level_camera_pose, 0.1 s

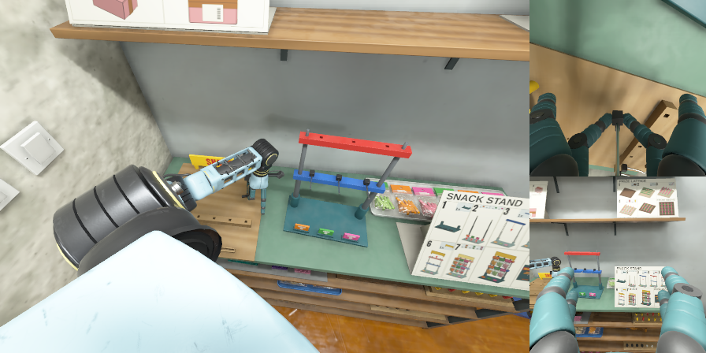R 461 277 -172, 11 5 99, 99 0 -11, 112, tips 19 -66 131, 19 66 131, -19 66 131, -19 -66 131. L -42 686 485, -18 98 -1, 18 2 -98, 112, tips 19 84 122, 19 -84 121, -19 -14 132, -19 14 132. Base. Head 48 50. Camera 750, 0 77 64, 100 0 0
R615569207511505599599500489112t500500500i500500500m500500500r500500500 L490671371482598499518502402112t500500500i500500500m500500500r500500500 B500500500 E500500

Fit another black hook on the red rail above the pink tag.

Rt500500499i500500499 L495659366490599506525508403112t500499500m500515494r500485494
